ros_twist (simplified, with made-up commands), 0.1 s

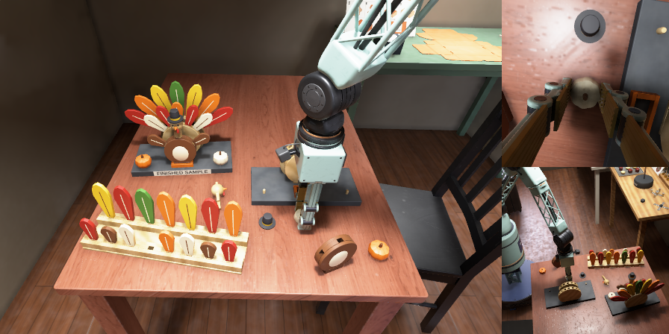R 470 -498 29, 0 0 -100, 2 -100 0, 44. Base. Camera 608 4 616, 0 -76 -65, -100 -1 2

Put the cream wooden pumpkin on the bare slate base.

twist: {linear: {x: -0.029, y: -0.020, z: 0.123}, angular: {x: 0.00, y: 0.00, z: -0.13}}
gripper: {position: 0.033}
cmd_vel: {linear: {x: 0.000, y: 0.000}, angular: {z: 0.00}}
